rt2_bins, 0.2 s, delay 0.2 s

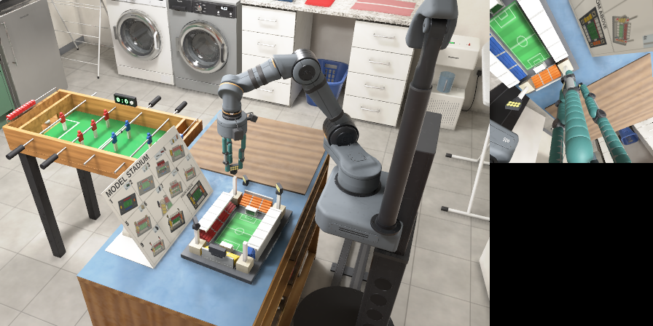R 489 64 180, 0 1 -100, 98 22 0, 40. Base. Camera -65 1269 1173, 31 -74 -60, -92 -39 1

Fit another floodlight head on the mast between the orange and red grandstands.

0 128 127 124 130 129 128 195 128 128 128
